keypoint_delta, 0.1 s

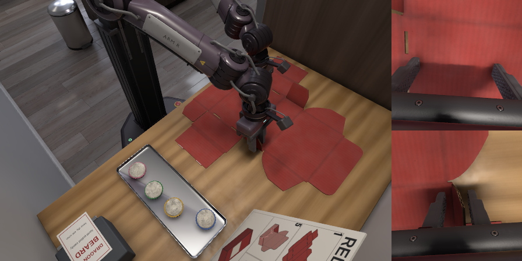R 153 615 355, 16 97 -16, -71 0 -70, 31. L 182 632 548, 15 98 -15, -71 0 -70, 105. Base. Camera 1448, -3 84 55, 100 4 0

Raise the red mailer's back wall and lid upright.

R500499500498501497504501503 L500501500500499500500500500 B500500500
